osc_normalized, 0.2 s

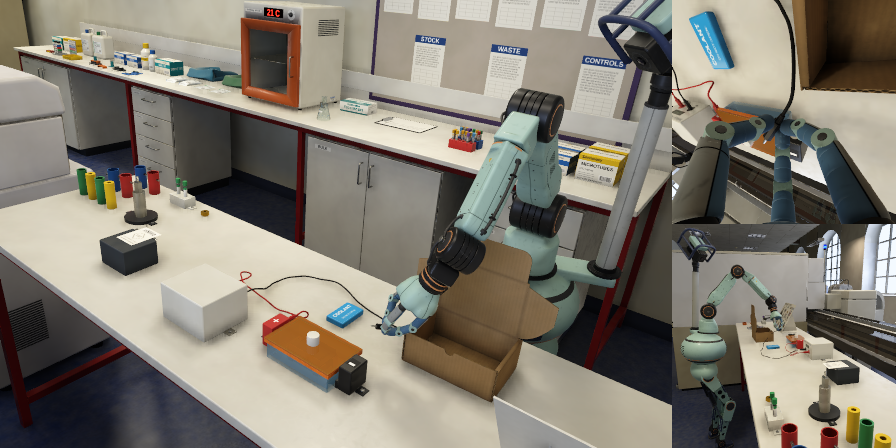R 448 -287 1001, -1 -49 -87, 84 47 -28, 5, tips 0 -21 145, 4 1 146, -6 1 147. Base. Camera 1448 -126 1697, -87 -26 -41, -31 95 5

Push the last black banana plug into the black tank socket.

[0.024, -0.013, -0.032, -0.084, 0.132, 0.112, 0.72, 0.000, 0.000, 0.000, 0.000, 0.000, 0.000, 0.000, 0.000, 0.000, 0.000, 0.000, 0.000]
